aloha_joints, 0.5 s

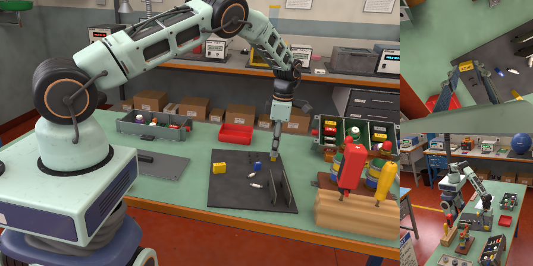R joints 49 63 16 64 -17 55 -119, 513 -420 52, 1 0 -100, -100 4 -1, 43. Torso joints 445. Base. Camera -426 -371 555, 87 20 -45, 24 -97 3
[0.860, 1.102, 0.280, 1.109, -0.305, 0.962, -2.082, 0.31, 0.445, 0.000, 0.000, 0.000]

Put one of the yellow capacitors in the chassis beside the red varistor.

[0.857, 1.104, 0.279, 1.104, -0.306, 0.966, -2.080, 0.22, 0.445, 0.000, 0.000, 0.000]
